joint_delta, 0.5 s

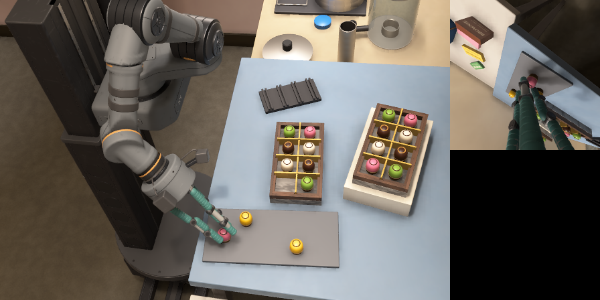R joints -15 116 34 113 45 57 -58, 335 -352 902, 64 -18 -75, -72 20 -66, 28. Torso joints 703. Base. Camera 571 -888 1947, -21 57 -80, 97 19 -12

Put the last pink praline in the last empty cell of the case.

R491488400528452531579499 B500500500
